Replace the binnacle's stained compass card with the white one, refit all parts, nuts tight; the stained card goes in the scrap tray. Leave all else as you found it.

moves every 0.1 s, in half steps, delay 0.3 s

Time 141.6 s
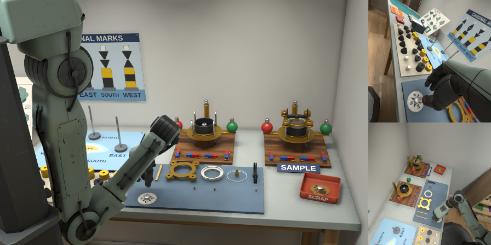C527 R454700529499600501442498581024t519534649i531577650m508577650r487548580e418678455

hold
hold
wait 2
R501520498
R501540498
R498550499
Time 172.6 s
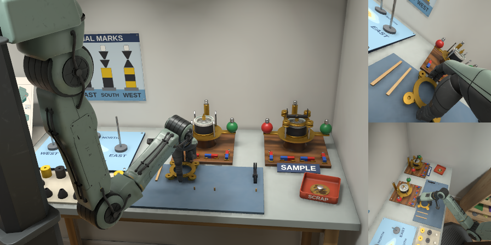C527 R485713563500600500515500599089t520501649i531609650m508609650r487549570e432678469

R512432526
R522422549
R528418562
R530420567
R530420569
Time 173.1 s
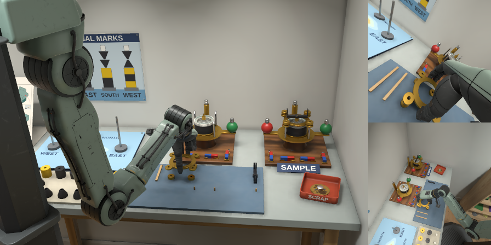C527 R487701567500600500516500599089t520501649i531609650m508609650r487552568e438676477

R531424571
R534442579
R539462589
R541480595
R541494595
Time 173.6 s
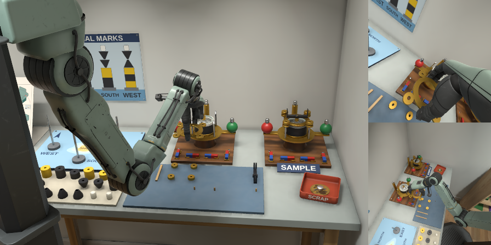C527 R494681584500600500515500599089t519501649i531609650m508609650r487552568e451669496

R538506587
R532516570
R518526539
R507530511
R501522498
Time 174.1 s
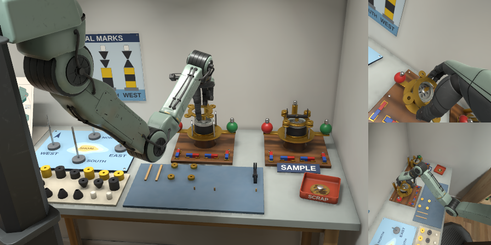C527 R505677610499600499515501599089t519501649i531609650m508609650r487552568e462655515

hold
hold
hold
hold
hold
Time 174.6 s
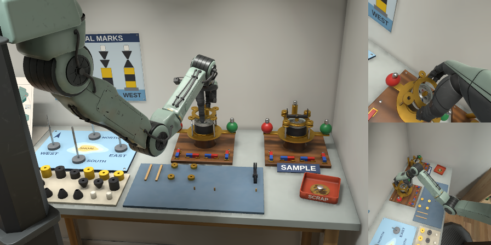C527 R508683615500600500515500599089t519501649i531609650m508609650r487552568e463654517

hold
hold
R500508500
R500518500
R500520500
R500518500
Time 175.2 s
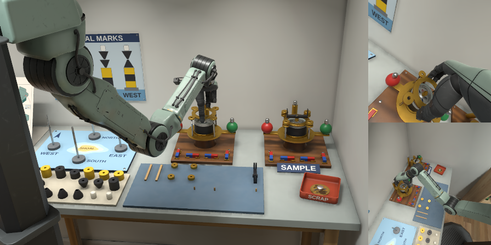C527 R508684615500600500515500599089t519501649i531609650m508609650r487552568e463654517

R500516500
R500510500
R500504500
hold
hold
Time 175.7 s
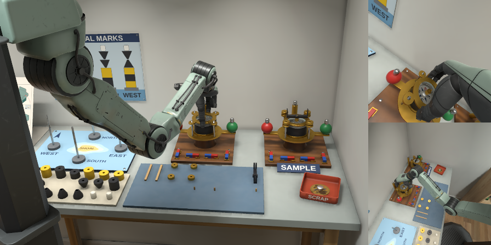C527 R508688615500600500515500599089t519501649i531609650m508609650r487552568e462655516

hold
R500500500t500508501i500496501m500497500
Rt500499500i500499500m500499500
Ri500501500m500501500
hold
Rt500500501i500502500m500502500
Rt500499500
Rt500496500i500504500m500504500
Rm500504500
Ri500505500m500505500r500498504
Rm500504500r500497507
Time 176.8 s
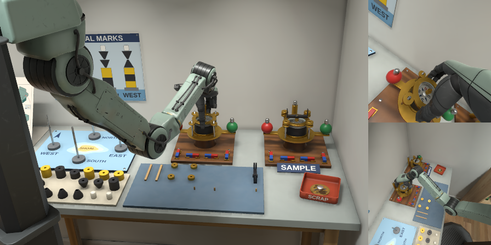C527 R508689615500600500515500599094t519498649i531611650m508611650r487552568e462655516

Rt500501500r500497508
Rr500499507
hold
Rr500500503
hold
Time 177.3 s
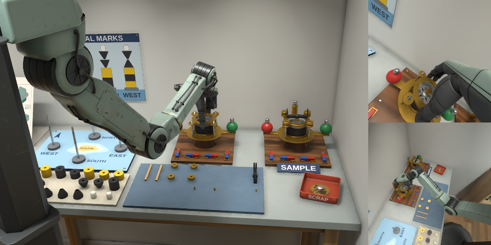C527 R508689615500600500515500599103t519494649i531617650m508617650r487549574e462655516

R500494500
R500482500
R500474500
R500474500
R500482500
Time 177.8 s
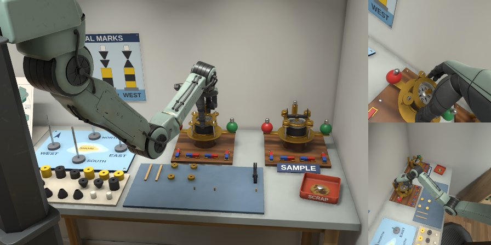C527 R508688615500600500515500599103t519495649i531617650m508617650r487548579e462655516

R500492500
hold
hold
R496478494t500502500i499497500m500496500
R489458485t500505500i499493500m500493500
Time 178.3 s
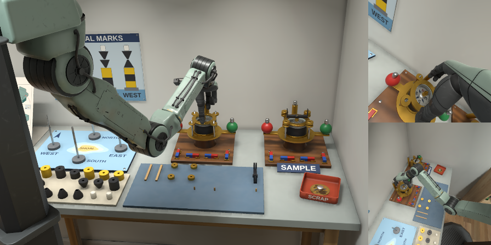C527 R508683615500600500515500599103t519495649i531617650m508617650r487548579e463654517

R472464462t500508500i500491500m500490500
R452482435t500509499i500490500m500490500
R442494421t500509499i500489500m500489500
R439504417t500509500i500489500m500489500
R439516419t500510500i500489500m500489500
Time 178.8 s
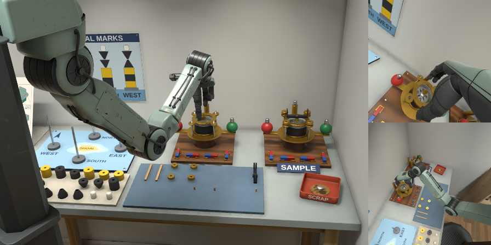C527 R503677609500600500516500599087t520502649i531609650m508609650r487548579e461656515

R442528422t500511500i500489500m500489500
R449550432t500510500i500489500m500489500
R454570440t500510500i500495500m500495500
R460576448t500510500i500495500m500495500
R466574455t500500499m500498500
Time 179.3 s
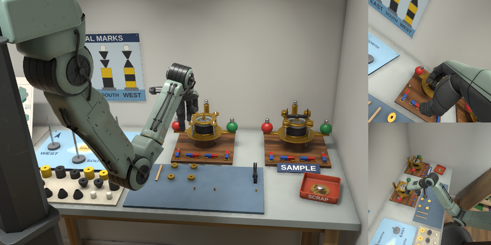C527 R486682585501600501516499599051t519519649i531589650m508589650r487548579e446671493

R475560465t500504499i500494499m500494499r500500498
R482540474t500501500i500499500m500498500r500500501
R492518486t500503501r500500501
R497506497t500502500i500499500m500499500r500500501
Rt501508499i500496499m500496499r500500497
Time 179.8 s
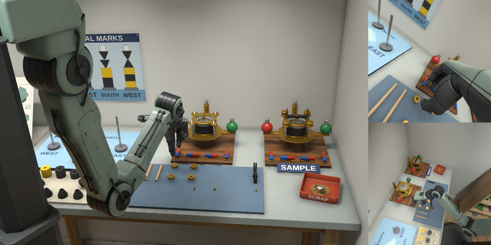C527 R478699575500600500515500599037t519526648i531582650m508583649r487548579e437676479

Rt500501500i500501500m500501500r499500500
Rr500500501
hold
hold
hold
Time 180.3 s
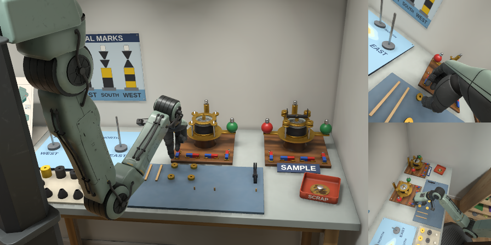C527 R477700574500600500515500599034t520530648i531583650m508583649r486548579e435677476

R500520500
R500540500
R500548500
R502548501
R500540500
R500528500
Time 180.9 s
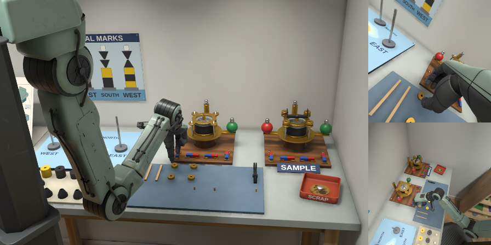C527 R477705574500600500515500599036t520529649i531584650m508584650r487548580e434677475

R500514500
hold
hold
R500500500t500502500i500498500m500499500
Rt500505500i500495500m500495500
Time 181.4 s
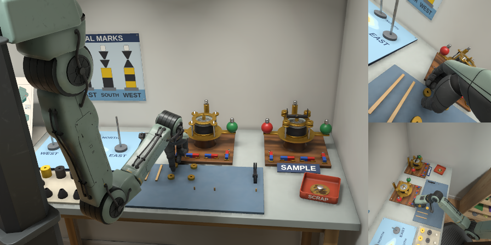C527 R477714574500600500515500599036t520529649i531584650m508584650r487548580e433678473

hold
Rt500505500i500495500m500495500
Rt500504500i500495500m500495500
Rt500504500i500495500m500495500
Rt500504500i500495500m500495500
Rt499499500i500495500m500495500
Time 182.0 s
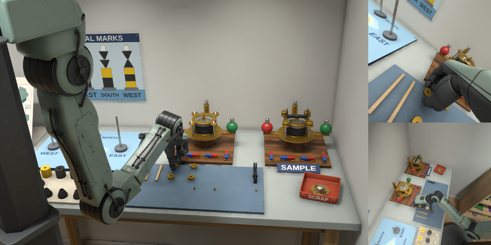C527 R477714574500600500515500599024t520535649i531578650m508578650r487548580e433678473

Rt500502499i500499499m500499499
Rt500507498i500498499m500499499r500500498
Rt501512497i499498499m500498499r500500496
Rt501511497i499496499m500496498
R500496500i499495499r500500496
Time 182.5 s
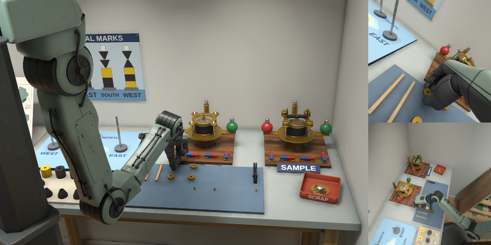C527 R477714574500600500515500599019t520535649i531573650m508573650r487548580e433678473

R500478500i499494498m499495498r500500497
R502454505r500500497
R511436528r500500497
R521426553
R527424566r500501497
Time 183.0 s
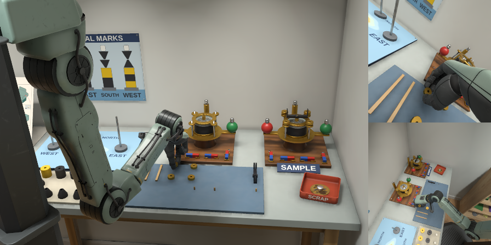C527 R477711574500600500515500599017t520538648i531574650m508574649r487548574e434677474

R529424571
R530424573
R529426575r500501498
R532438580
R535448588
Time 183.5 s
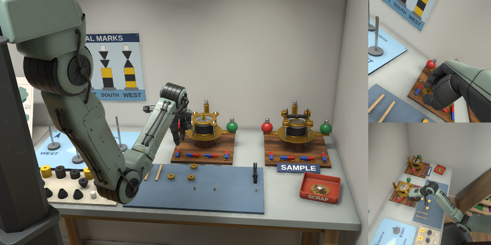C527 R483692588500600500515500599017t520538648i531574650m507573649r487549570e443673491

R538462593r500502499
R539476596
R537490589
R532502574
R518520543
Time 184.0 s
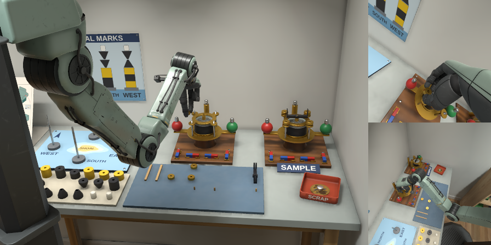C527 R493676614500600499515501599017t520538648i531574650m507573649r487551568e457655519

R506530513
R501524498
R499508497
hold
hold
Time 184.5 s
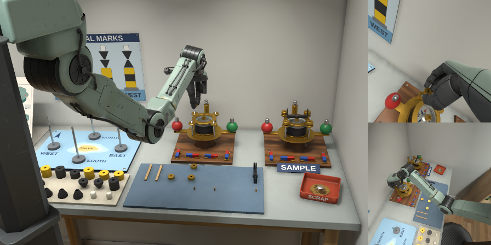C527 R499679627500600499515501599017t520538648i531574650m507573649r487552567e460649525

hold
hold
hold
R501510498
R501520498
R500520500
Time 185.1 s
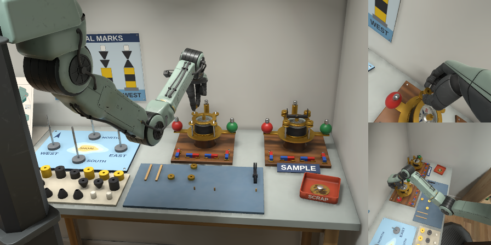C527 R499680627500600500515500599017t520538648i531574650m507573649r487552567e460649525

R500512500
R498506499
hold
R500502500
hold
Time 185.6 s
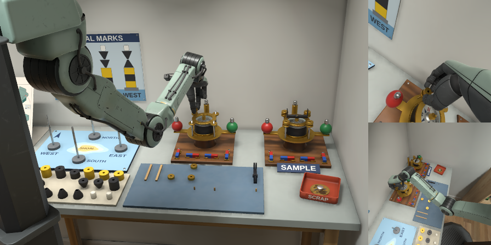C527 R499684627500600500515500599016t520538648i531574650m507573649r487552567e460650524

Rt500507498i499497499m500497499
R500500500t500502500i500499500m500499500
Rt500499500i500501500m500501500
hold
R500498500t500499500i500501500m500501500
R500496500i500501500m500501500
R500490500t500497500i500503500m500503500
R500476500t500494500i500507500m500508500r500498503
R500466496t500494500i500507500m500508500r500497507
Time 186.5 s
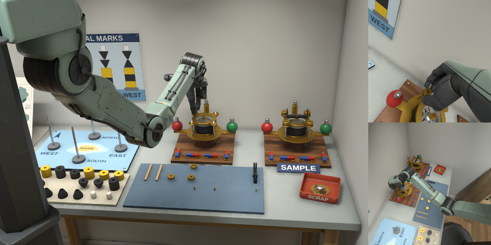C527 R499683627500600500515500599020t520535649i531575650m507575649r487552567e460650524

R499466474i500505500m501506500r500497508
R496474447r500499507
R495490423i500501500r500500505
R494502408
R494510402r500500502
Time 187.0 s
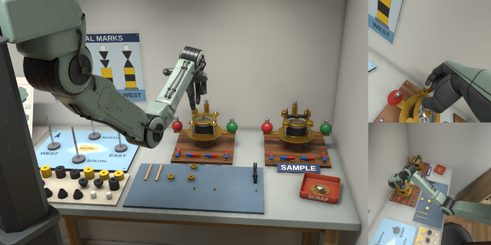C527 R498676623500600500516500599034t519529648i531583650m508583649r487549575e460651523

R494516404
R494530408
R494546414
R495558421
R495566428
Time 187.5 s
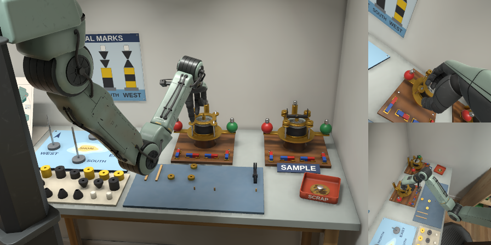C527 R497679595500600501516499599035t519529648i531583650m508584649r487549579e454665503

R496566432
R495560438
R495546451
R497532467
R499518485
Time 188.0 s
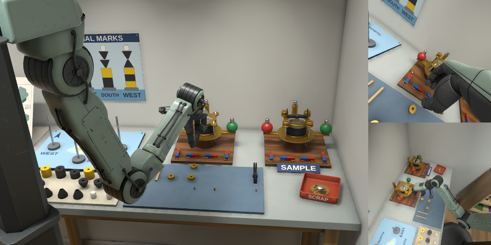C527 R495696575500600500515500599035t519529648i531583650m508584649r487549579e445674485

R500506496
hold
hold
hold
hold
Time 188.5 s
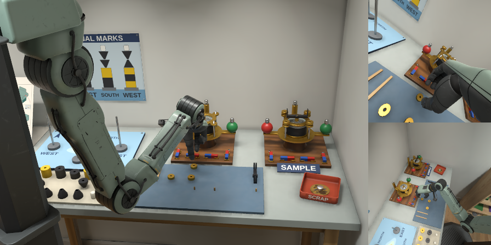C527 R495701571500600500515500599035t519529648i531583650m508584649r487549579e442675480

hold
R502518501
R503538499
R501550498
R501548498
R501540498
R500528500
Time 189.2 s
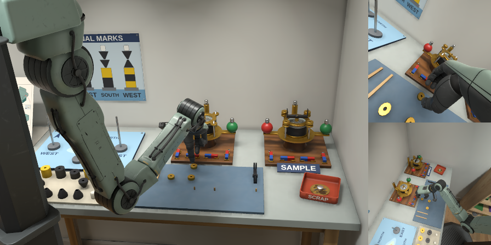C527 R495705571500600500515500599035t519529648i531583650m508584649r487549579e442676480

R500514500
hold
R500500500
hold
Rt500501500i500499500m500499500
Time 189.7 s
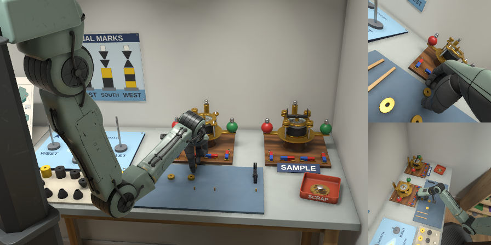C527 R495714571500600500515500599035t519529648i531583650m508584649r487549579e440676478

Rt500505500i500496500m500496500
hold
Rt500504500i500496500m500496500
Rt500504500i500496500m500496500
Ri500496500m500496500
Rt500503500i500496500m500496500
Rt500504500i500495500m500496500
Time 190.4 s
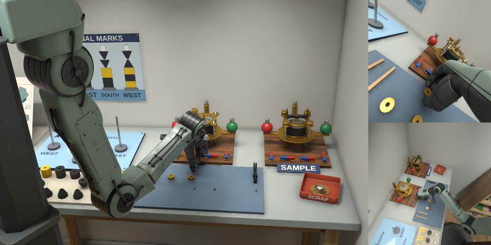C527 R495714571500600500515500599026t520534648i531579650m508579649r487549579e440676478

Rt500501500i500498500m500496500
Rt500499500i500501500m500495500
Rt500504499i500498499m500499499
Rt501509498i499496499m500499499r500500497
R500498500t500508498m500500499
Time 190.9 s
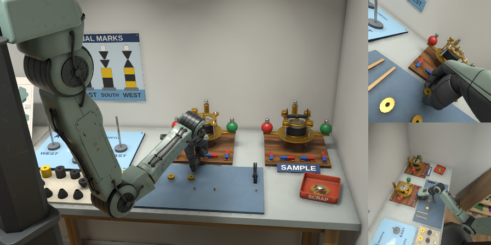C527 R495714571500600500515500599019t519536649i531574650m508574650r487549579e440676478

R500480500m500498499r500500496
R502460505r500500497
R509442521r500500497
R518432537t501506499r500500497
R523428552r500501497
